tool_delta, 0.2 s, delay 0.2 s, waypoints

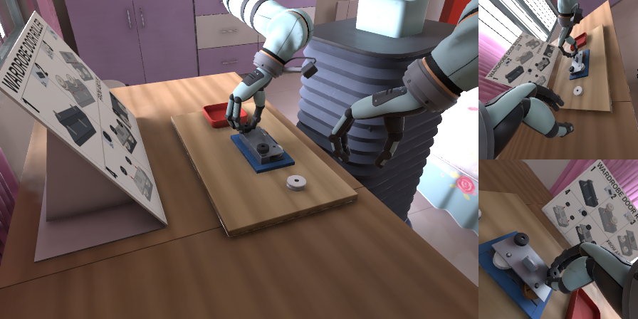R 15 333 627, -1 100 0, -90 -1 -44, 16, tips 14 25 104, 20 54 105, 5 54 106. L 174 261 400, 0 100 0, 92 0 -40, 33, tips 12 -17 105, 20 -62 105, 5 -62 105. Base. Camera 392, 0 55 83, 100 0 0

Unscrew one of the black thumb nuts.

R500500500501501396485t500515495i499495499m500491496 L500500500500500500501t500500500i501500500m500500500 B500500500
